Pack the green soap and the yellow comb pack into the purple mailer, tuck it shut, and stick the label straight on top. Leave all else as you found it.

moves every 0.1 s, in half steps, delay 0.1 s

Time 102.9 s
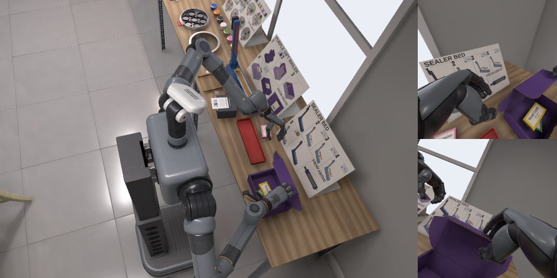C559 R604860396540577549575441530034t517521623i526572625m506572625r485572621e519821291 L604852463500583444400500499031t517477623i526430624m506429624r485428621e508768520

R501494489497496514500r500501500 L516500483497510501500m500499500e580418452
R503492486495496518500 L521492507500506500500e576410443
R507490479493494526500 L522494514496500498500e549448458
R507488474493492530500 L515504501490496497500e523494483
R505486473492492532500 L507512495488494498500e501532507
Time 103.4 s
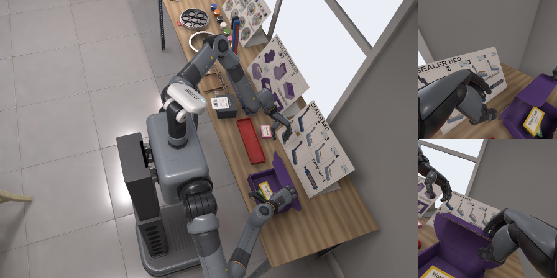C559 R604858391522585548583458536034t517521623i526572625m506573625r485573621e534802284 L609851461499581441400501503034t517479624i526428625m506428624r485428621e523754510

R504486475491492534500 L503512495485492499500e485542519
R509486475491492534500 L500514496485490499500
R511488474491492534500 L500516491485490499500
R516490474493494530500 L499516488485490499500
R518490475495496527500e530430516 L498516490486492497500e496518503
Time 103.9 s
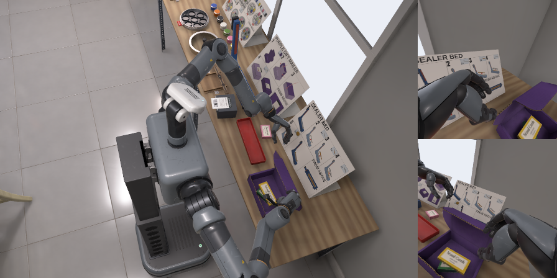C559 R605855385494591542588485545034t517521623i526572625m506572625r485573621e546778283 L610855460504572431400502496034t517479624i526428625m506428624r485428621e521762513

R533490468504502522500e518448512 L498518490486492497500e496530503
R552492457516510517500e506476506 L498520490485490499500e496534503
R571496452522516514500e522466518 L497522489485490499500
R581502455526520511500e543462534 L498518487486490497500
R586506462527520510500e542486531 L498520487485490499500
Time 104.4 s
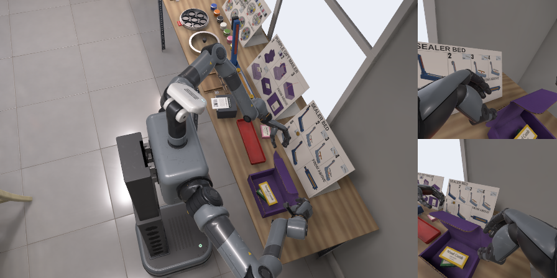C559 R618853374479582553592499538034t517521623i526572625m506572625r485573621e554763289 L610860456513561421401503486034t517479624i526428625m506428624r485428621e521772514

R566518474526518511500e536514526 L499522488483490498500
R536532496527514512500e530534520 L498520487483490498500
R511542522528508508500 L495520488485490499500
R493550535526504507500 L497518489486490497500
R488550539524504506500 L497520489484490496500
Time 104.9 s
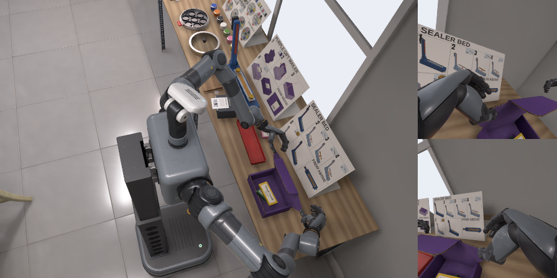C559 R630860374479563575596500527034t517521623i526572625m506572625r485573621e563772296 L610865452521548415403502476034t517479624i526428625m506428624r485428621e521780513

R488550539524504506500 L498522487483490498500
R489548537524504506500 L498520487485492499500
R492530523 L499512493491494500500
R496510507504502502500 L499504497
hold
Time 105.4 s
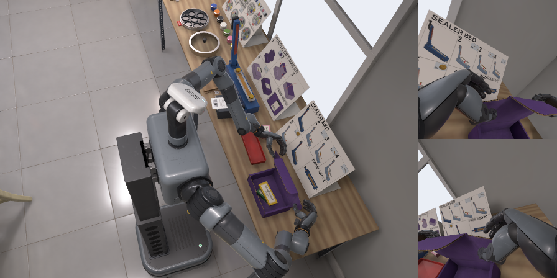C559 R627870383478548585597500525034t517521623i526572625m506572625r485573621e566784300 L609869450528537411405500470034t517479624i526428625m506428624r485428621e521786511

hold
Rt500502500i500498500m500497500r500498500 Lt500497500i500502500m500502500r500502500
Rt500505500i500495500m500495500r500495500 Lt500495500i500504500m500505500r500505500
Rm500495500 Lt500495500i500504500
Rt500504500i500495500m500494500r500495500 Lt500495500i500504500m500505500r500505500
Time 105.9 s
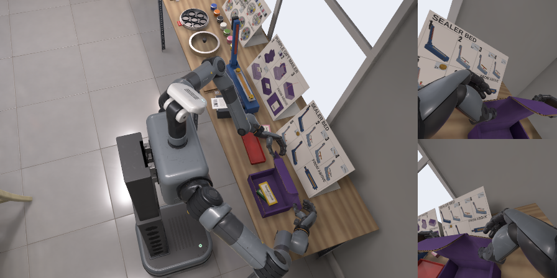C559 R627870383479548585597500524030t517523623i526570625m506570625r485571621e566784300 L609869450528537412405500469030t517477624i526430625m506430624r485430621e521786511

Rt500503500i500495500m500494500r500495500 Lt500496500i500504500m500505500r500505500
Rt500503500i500495500m500494500r500495500 Lt500496500i500504500m500505500r500505500
Rt500503500i500495500m500494500r500495500 Lt500496500i500504500m500505500r500505500
Rt500504500i499495500m500494500r500495500 Lt500496500i500505500m500505500r500505500
Rt500504500i499495500m500494500r500495500 Lt500496500i500505500m500505500r500505500
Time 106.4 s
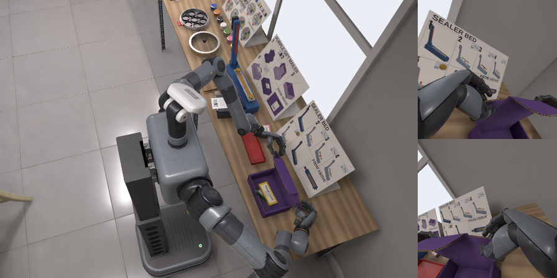C559 R627870383479548585597500524016t517529623i525562625m506560625r486562621e566784300 L609869450528537412405500469016t517470624i525437625m506438625r486438621e521786511

Rt500504500i499494500m500494500r500495500 Lt500495500i500505500m500505500r500505500
Rt500504500i499494499m500494499r500495500 Lt499500500i500505500m500505500r500505500
Rt500504500i499494499m500500499r500495500 Li500505500m500505500r500505500
Rt500504500i500496500r500495500 Lt500502500i500505500m500505500r500505500
Rt500504500r500496500 Li500505500
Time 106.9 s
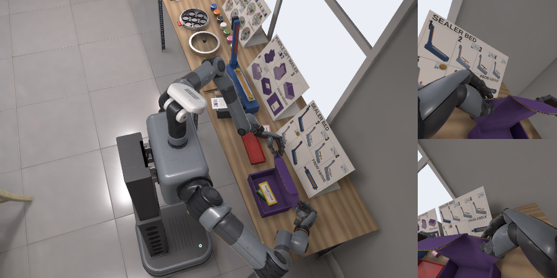C559 R627870383479548585597500524003t517535623i524553624m506554624r487555621e566784300 L609869450528537412405500469006t517468624i524444625m506446625r487446621e521786511

Rt500501500i500501500m500500501r500496500 Lt500495499i500502499m500501499
Rt500504499i500498499m500498500r500499499 Lt500497500i500502500m500501500
Rt501508497i500496498m500497499r500498499 Lt500494500i500501500
Rt501510497i500495498r500497499 Lt500497499i500501500m500501500
Rm500498499r500498499 Lt501493498i500503499m500502499r500501499
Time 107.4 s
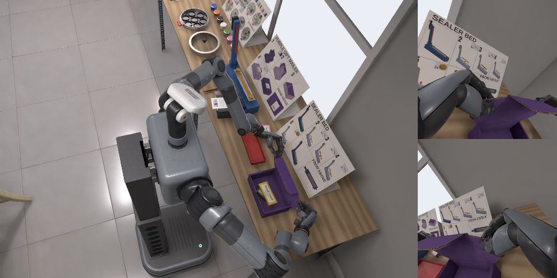C559 R627870383479548585597500524000t517537623i524553624m506554624r487553621e566784300 L609869450528537412405500469001t517465624i524448625m506448625r487448621e521786511

Rt501509497i499494498m500497499r500497499 Lt501490497i500505498m500504498r500502499
Lt501490497
Lt501490497i500506498m500505498
Rm500498499
hold
Lt501490497
R498500499500502500500 L498500499498498499500
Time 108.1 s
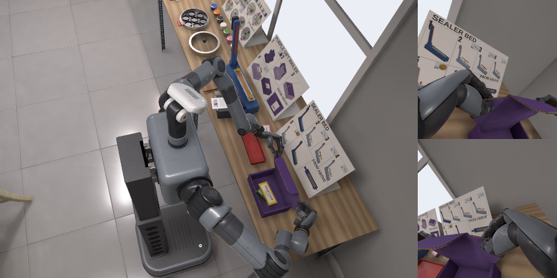C559 R627870383479548585597500524000t517537623i524552624m506553624r487552621e566784300 L609869450528537412405500469000t517464624i524449624m506449625r487448621e521786511

R494500499504512500500 L493500496498488499500
R486500497508526502500 L486498492500474500500
R480500496508532502500e475508475 L481498490500468500500
R478500499509532500500 L480498487500466500500
R478500502509532500500 L482500486500464500500
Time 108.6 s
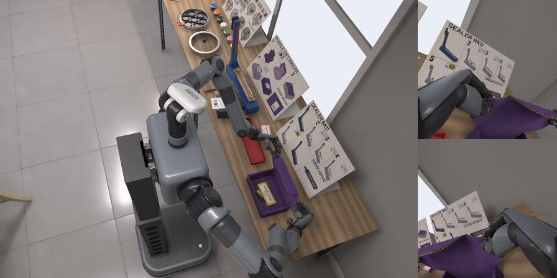C559 R624870382498542591600499502000t517537623i524552624m506553624r487552621e561786295 L607869449548536420414500448000t516464623i524449624m506449625r487448621e520787512

R479502505509532500500 L486500484500466500500
R479502509509532500500 L488502480498466499500e518516483
R477502513509534500500 L490500476498466499500
R476502515509532500500 L488500471498468499500
R475504516510532498500 L489502469498466499500
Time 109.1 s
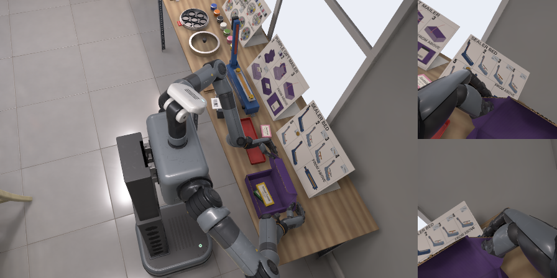C559 R621870382525536590597499474000t516538623i524553625m506553624r487553621e560787295 L604869447570536438434501425000t516463623i524449625m506449625r487447621e523790509

R474504520511532497500 L488502467497466496500
R473506522511530497500i499492497 L489504465496468495500
R472510523511530497500 L491506461495468493500
R471512525512532495500 L492508460496468491500e497576451
R468514526513530493500 L490512459495468488500e483586446
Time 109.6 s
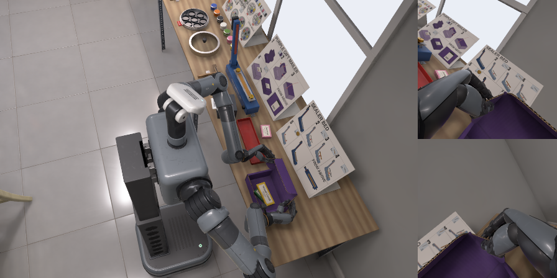C559 R614871386555525580582499443000t518537623i524554625m506553624r487550621e559800300 L600869441589530466464501407000t517464623i524447625m506448625r487449620e524807499

R466518525511526492500 L488516455494472486500e479586441
R464526521510520494500 L485522456494480486500e474580443
R466532518510512494500i499491497 L483528459494488486500e468568449
R467538512509502496500 L481534463494498486500e463558460
R469542506509496496500 L480538469496504486500e461548468
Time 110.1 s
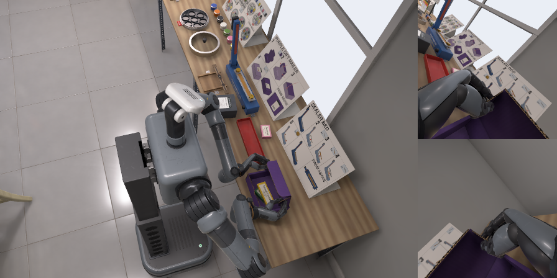C559 R605875387571513569570498429004t517537623i524557626m506557626r487553622e555814306 L594874435598515485484501401005t516464623i524443626m506443627r487448621e516826487

R475542505509496496500 L481540476495506488500e469536472
R477542501509498496500 L480542478495506488500
R480540499508498498500 L482540483496504491500
R484538496505498498500e490520515 L485536490497502494500
R491524500503496499500 L492524494
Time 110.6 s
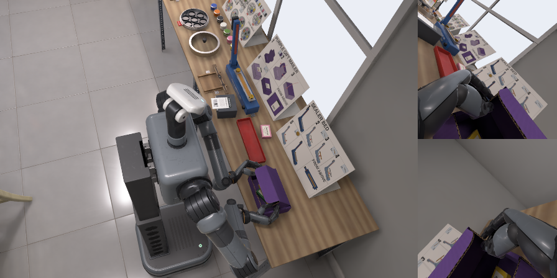C559 R599884385572504569569499428003t516536623i524556626m506556625r487553622e551821309 L588882433599504485485501401004t516464623i524443626m506444627r487449620e510833481

L499510493
Rt504511497i499492497m500496498 Lm500508496
R502504505501498503500
hold
Rt503509498i500494498m500497499r500497499
Rt501503499i500498499m500499499r500499500
Rt499500500i500501500m500501500r500501500
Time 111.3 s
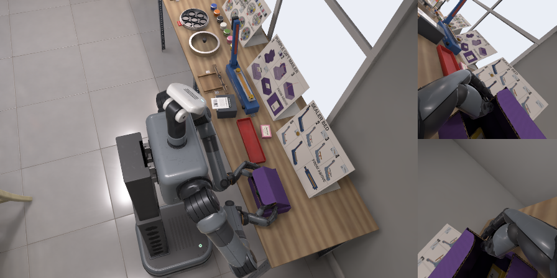C559 R599886384572503570570499428004t516535623i524555625m506556625r487553622e550823310 L587884433599503485485501401003t515464623i524444626m506444627r487449620e509834479

Rt500499500i500501500m500501500r500501500
Rt500498500i500501500m500502500r500502500
R500500504t500498500i500501500m500502500r500503500
Rt500495500i500505500m500506500r499506499
Rt500490500i501515499m500512499r499514500 Lt503489497i499509497m500506498
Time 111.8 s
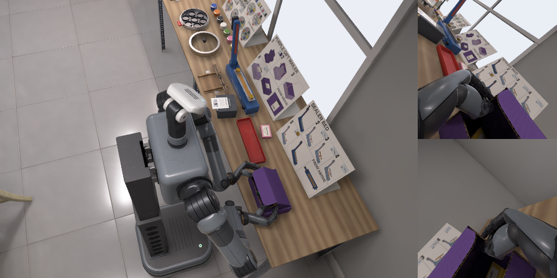C559 R598886385571504570570500429011t516532623i525560626m506560625r487557622e550823310 L587884432599503485485500401003t515464623i524445626m506445626r487449620e509834479

Rt501485500i502520498m500515499r498517499
Rt501489500i502518496m500512499r499513500
Rt501495500i501506499m500508500r499507499
Rt500499500i500498500m500502500
Ri499495502
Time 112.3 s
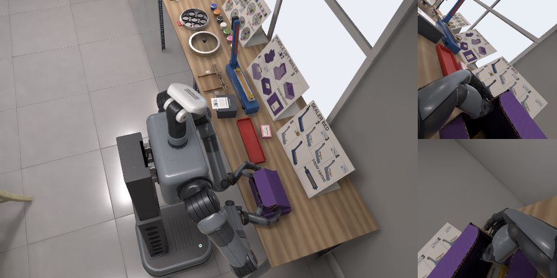C559 R599886385571504570570500429042t517519624i527579623m506576624r485574621e550823311 L587884432599504484484500401001t516464623i524447625m506445627r487448621e509834479

Rm500498500
R498500499
R483496489i500499500
R465492472
R456486451
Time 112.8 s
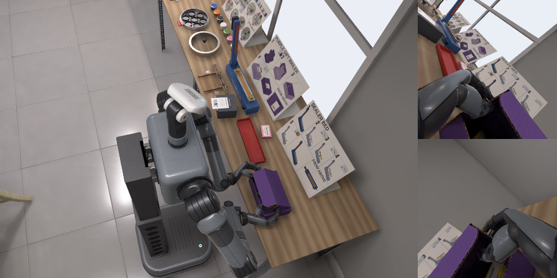C559 R596885383571504570570500429039t517519624i526574625m506574624r485575621e550822310 L587884432599504484484500401001t516464623i524447625m506446627r487448621e509834479

R454480437e488470455
R461472441495498497500 Li500506498r500502499
R471466453487498495500
R479470471478496495500
R486474488470494493500
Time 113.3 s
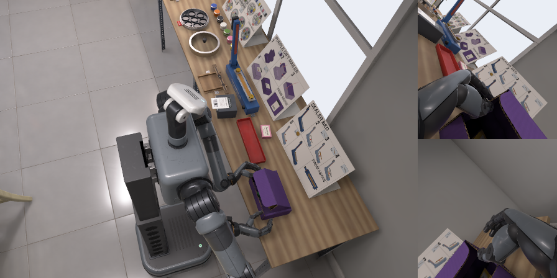C559 R585878369570508571571493430038t517519624i526574625m506574624r485575621e546814298 L587884432599504484484500401001t516464623i524446625m506445627r487449620e509834479

R492474498468494492500
R493474501467494494500
R490474502465494493500e510470490
R489472503466494491500
R493472505468492492500
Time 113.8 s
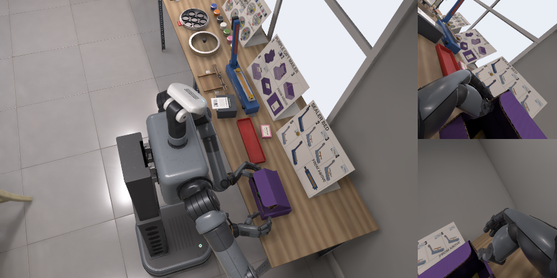C559 R582871369567528569574465442038t517519624i526574625m506574624r485575621e548804292 L587884432599504484484500401001t516464623i524446625m506445627r487449620e509834479

R492474507467492494500
R493476510467494494500
R494476511467494494500
R496478512467492494500
R498480517468488492500 Lt501489497m500505498
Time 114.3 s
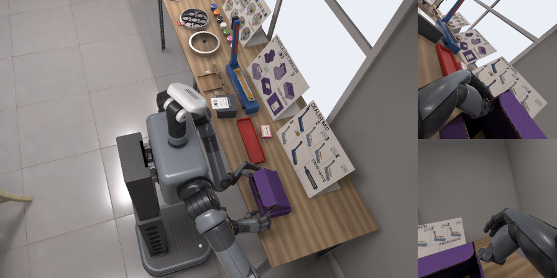C559 R580865371564546561575445462038t517519624i526574625m506574624r485575621e549796289 L587884432599504484484500401001t516464623i524446625m506445627r487449620e509834479

R500484521469484495500e516470500
R503484524471482496500e516468500
R505486530472482497500
R505490532472482497500
R506490535471480496500
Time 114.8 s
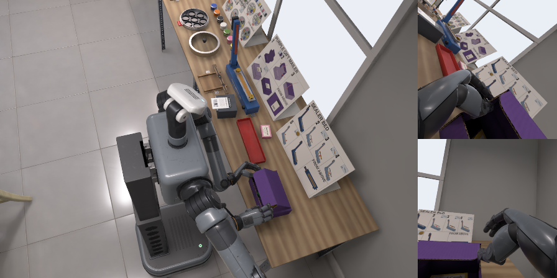C559 R581862377558559557576436489038t517519624i526574625m506574624r485575621e552790289 L587884432599504484484500401001t516464624i524446626m506445627r487448620e509834479

R507492533470480497500
R507492533471482498500
R506492535471482498500
R506492535472482497500e523476512
R505492532474482498500e547464536
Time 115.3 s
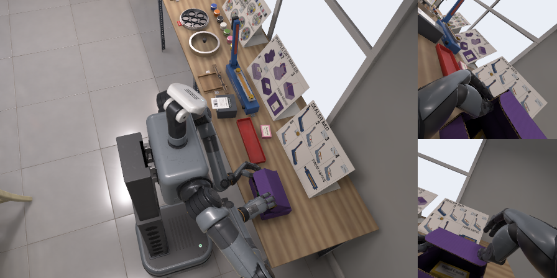C559 R583860387550573547572435524038t517519624i526574625m506574624r485575621e557783291 L587884432599504484484500401001t516464624i524446626m506445627r487448620e509834479

R505494532474482498500e567452558
R509494534471482496500e559452556
R509504543474486498500e547478552
R509516555482490500500e544504557
R509528552488492501500 Lt502489496i500505498m500504498
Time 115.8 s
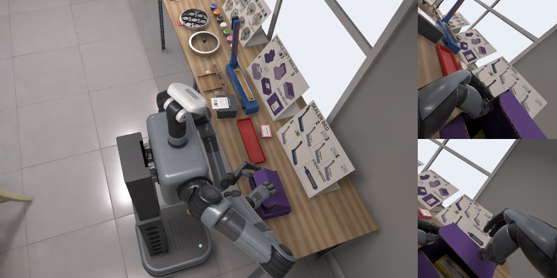C559 R584861398546581536565442548038t517519624i526574625m506574624r485575621e572776306 L587884432599504484484500401001t515464624i524446626m506445627r487448620e509834479

R509538539
R505546521
R504544509
R504530502
R500514500
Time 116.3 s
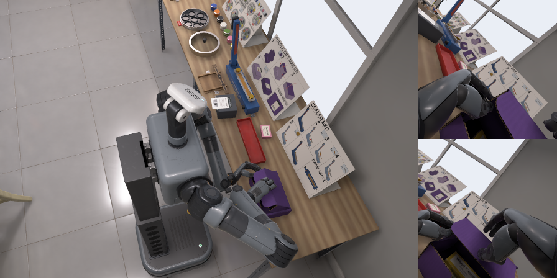C559 R586871404545582535565443550038t517520623i526574625m506574624r485575621e575784314 L587884432599504484484500401001t516464623i524446625m506445627r487448620e509834478

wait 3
Lt501495498i500502499m500502499r500501499
Lt500501500i500499500m500499500r500499500
hold
Lt500501500i500498500m500498500r500498500
Rt501499501 Lt500502500i500498500m500498500r500497500
Lt500503500i500497500m500496500r500496500
Rt500498500 Lt501507500i501492500m500491499r499491501
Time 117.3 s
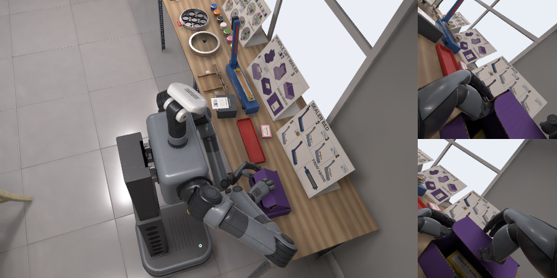C559 R586872404545582535565443550038t517520624i526574625m506574624r485575621e575785314 L587885432599504484484500401007t515467623i524443625m506442627r487445620e509834479

Lt501504500m500493498
Lt501501500m500496498
Lm500500499r500497500
hold
Li500501499
L486496497500502500500
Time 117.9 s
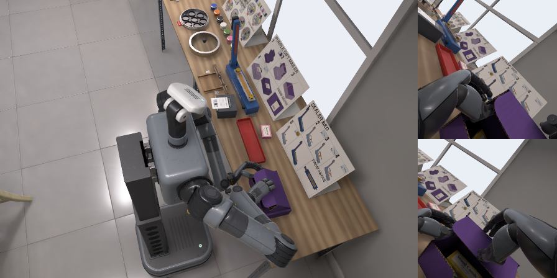C559 R586872404545582535565443550039t517519624i526574625m506574624r485575621e575785314 L587884432599504484484500401017t517470623i525437625m506436625r486437621e509834479

L462492491
Rt499500500 L440484502500502500500
L423476525e445500552
R500500500t500501500 L437476541502508501500e432492568
L469478542504518505500e453472572
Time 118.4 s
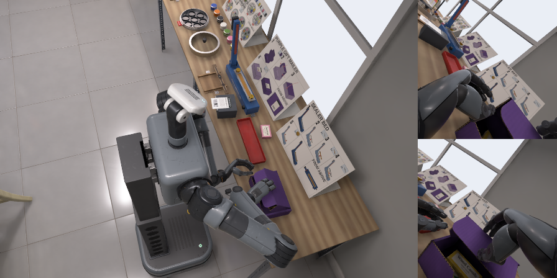C559 R586872404545582535565443550038t517519624i526574625m506574624r485575621e575785314 L572880435598505480480500402016t517470623i525437624m506437625r486436621e498833490

L497480539505526507500
L515484535506532510500
L524484531507534513500
L526484532507534513500
L526486532508534511500
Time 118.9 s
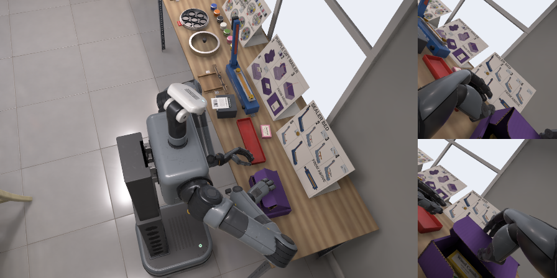C559 R586872404545582535565443550038t517520624i526574625m506574624r485575621e575785314 L575875444587517453452503412016t517470623i525437624m506437625r486436621e497817508

L527486530508534511500e514426546
L529484531507534513500
L530484529509534514500
L531486523509534514500
L534488521507532513500
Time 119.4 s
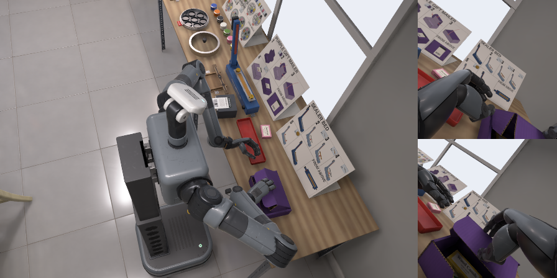C559 R586872404545582535565443550038t517520624i526574625m506574624r485575621e575785314 L583872451565530430426501432016t517470623i525437624m506437625r486436621e500797519

L548490512512532511500
L565492501518530509500
L580494490521528511500e562464485
L585496482521528511500e576458477
Rt500499500 L586496480521528511500e581462466
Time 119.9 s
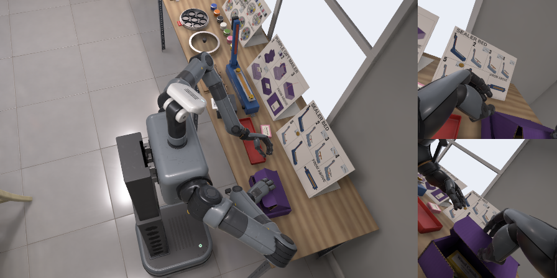C559 R586872404545582535565443550038t517520624i526574625m506574624r485575621e575785314 L598870450542545421411502453016t517470623i525437624m506437625r486436621e508789518

L585498477522528509500e581464459
Rt499499500 L579502467525526509500e585468446
L569510451527522510500
L562520431529518509500
L551528416530514507500
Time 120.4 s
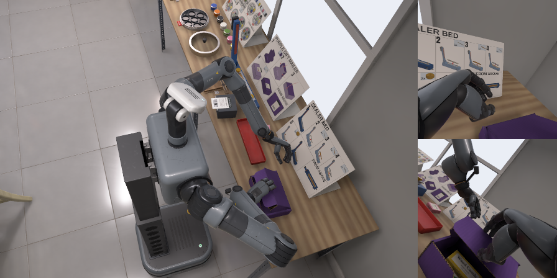C559 R586872404545582535565443550038t516520623i526574625m506574624r485575621e575785314 L618873440518565426403500477016t517470623i525437624m506437625r486436621e531780505

L545532411533512506500
L542534412533510506500
L535536426528508503500
L521542448520506501500
L508546468512504499500
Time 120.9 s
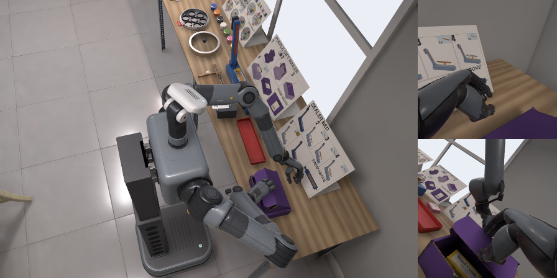C559 R586872403545582535565443550038t517519623i526574625m506574624r485575621e575785314 L629884416506584446401500488016t517470623i525437624m506437625r486436621e553774460

L497548485
L488550496
L489550499
Rt501500501 L492538498
L496518498
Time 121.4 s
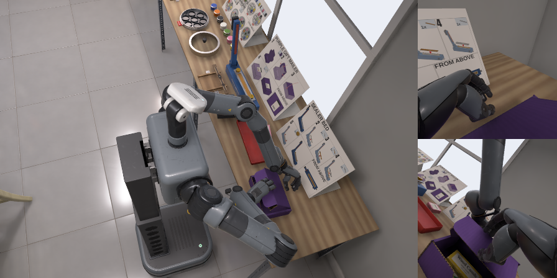C559 R586872404545582535565443550038t516519624i526574625m506574624r485575621e575785314 L628897414506585447401500489016t517470623i525437624m506437625r486436621e552786456

L498504499
Rt501500500
hold
R502506496498502499500
R505514487500504500500
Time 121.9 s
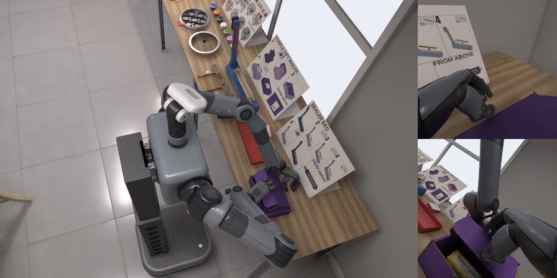C559 R586872404545582535565443550038t518520624i526574625m506574624r485575621e575785314 L627897414506585447401500489016t517470623i525437624m506437625r486436621e552787455

R509520482500506500500
R514526482500506500500t499499499m500500501
R517528489500504500500 Lt500502501
R520532497t499500500 Lt500504501
R521532502m500505503 Lt500506502
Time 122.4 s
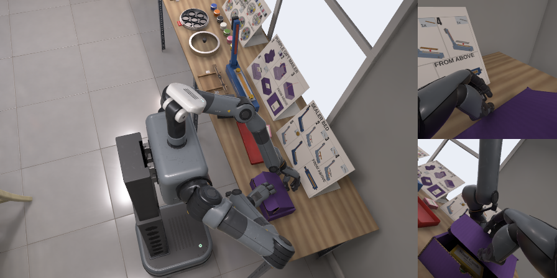C559 R588877400547582534566442548035t517519623i526574625m506567622r485575621e574788313 L628896415507585448401501488010t517463622i525437624m506437625r486436621e552786456

R524532506497500505500m500509504 Lt500509502
R528536506494502508500m500511505 Lt500512503
R532536508490502510500m500514506e513500523 Lt499517503
R532536508487500516500i500505501m500517506e515492526 Lt499522504
R534536509485500519500i501509502m500521507 Lt499526505
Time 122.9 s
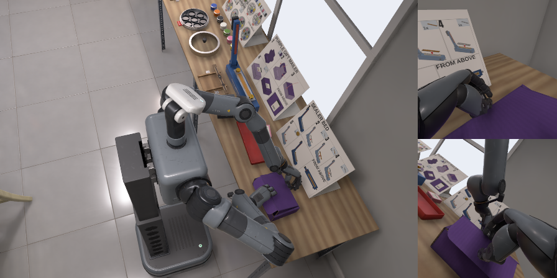C559 R589884401542586530570449550028t517519624i525566623m506562621r485575621e575790316 L629895415508585448401502488001t518454619i525437624m506437625r486436621e552786456

R532528508486502518500i501513503m500525507 Lt498531506
Ri501507501m500509501 Lt498527504
R508502502i500499500m500494498 Lt497523503
Rt500506499m500491497 Lt496520502
Rt500507499m500493498
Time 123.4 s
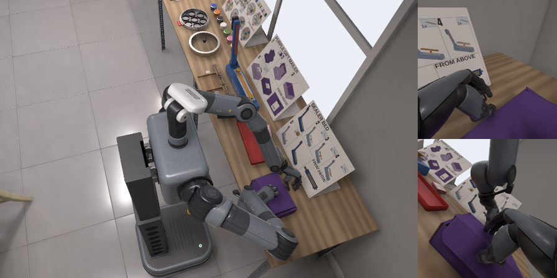C559 R593888402532592523575460553047t517513624i526575625m506577626r485575621e578787320 L629896415507585448401501488019t518473624i525437624m506437625r486436621e552786456

Rt500510499 Lt497516501
Rt500511499 Lt497515501
R508492502502500496500t500513499 Lt497514501
R508480502504500493500t500514499 Lt497512500
R507472504506500489500t500515499 Lt497511500
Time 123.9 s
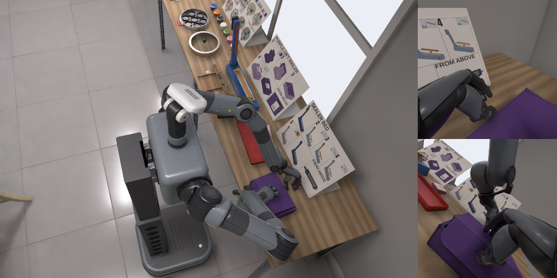C559 R592888401533592523575460553044t517514624i526574625m506574625r485575621e577787319 L629896415507585447401501488021t517474625i525437624m506437625r486436621e552786456

R507470504506500489500t500515498 Lt498510500
R510470503507500490500t501514498 Lt498510501
R511470506507498490500 Lt498510501
R511472506507500490500 Lt498509501
R512474504506500489500 Lt499507501
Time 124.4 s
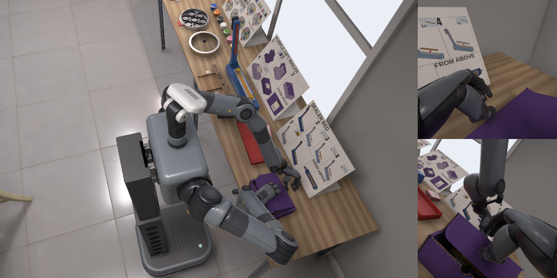C559 R594879402540587529571451550033t516525623i526574625m506574625r485575621e576784316 L629896415507585447401501488020t516474624i525437624m506437625r486436621e552786456

R509482505505500491500t501503500
R505492503t501501500 Lt499506501
R504498502t501500500 Lt499505501
Rt501499500
Rt501499501 Lt500504500
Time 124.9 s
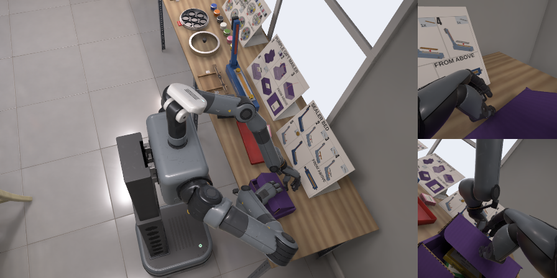C559 R595876402543585530569447549033t517524623i526574625m506574625r485575621e576784315 L628897415507585447401501489019t516473625i525437624m506437625r486436621e552786456

R504504502t501498501 Lt500504500
R505514503t501498501 Lt500503500
R505522503t500498500 Lt500504500
R507524504500500500500t500498500 Lt501504500
R505524503499500502500e504510514
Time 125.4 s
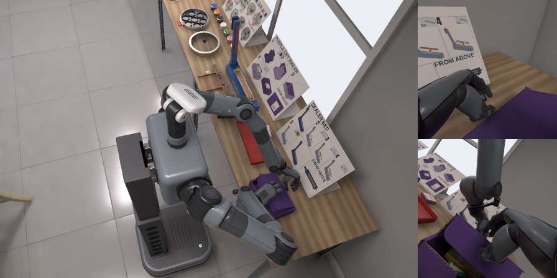C559 R595880403543585530569448549039t517519624i526574625m506574625r485575621e576787316 L628897415507585448401501489017t516470623i525437624m506437625r486436621e552786456

R506524501498500504500 Lt501504501
R505524503495500504500
R505524503494500506500
R505522503493500510500t499504500
R505522503492500511500
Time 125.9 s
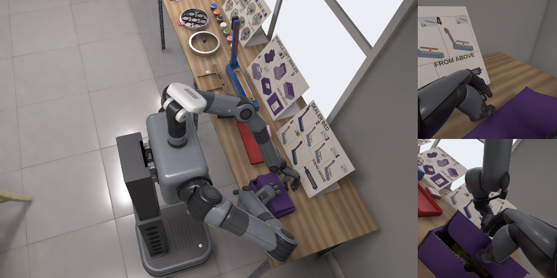C559 R595885403538588527572453551041t518517624i526574625m506574625r485575621e577788319 L628897415507585447401501489017t517471624i525437624m506437625r486436621e552786456

R505516503493500510500t499505500 Lt501503500
R506508501
R504504500t499507499i500499499 Lt501503501
Rt499508499
hold
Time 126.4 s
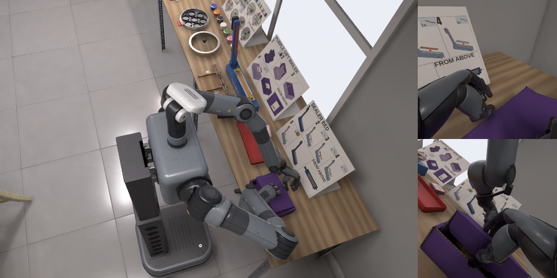C559 R595888403533591523574459553042t517516624i526575624m506575625r485575621e578787320 L628897415507585448401501489017t517470624i525437624m506437625r486436621e552786456

R504504497499498502500t500501499i501506500m500506500r499506500
R503504495498496504500t500494500i501513500m500514500r499512500 Lt501503500
R502504492495496504500t499491500i501516500m500516500
R503504490495494504500t499491500m500508500r499507500 Lt500502500
R502504492495494504500t499494499i500502500m500501500
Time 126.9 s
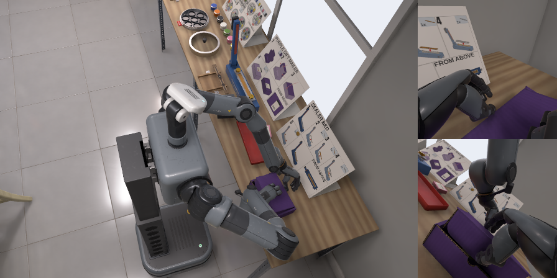C559 R595889402530593522574463556065t517508624i528590624m506590625r484586621e578785319 L628897415506585447401500489017t518470624i525437624m506437625r486436621e552786456

R502502492495494504500t499496499i500497500
R501502489495494504500m500498500
R498504490495494504500
R498504492495494504500t500501501
R498504492496496507500t501502501i500497501 Lt499502500
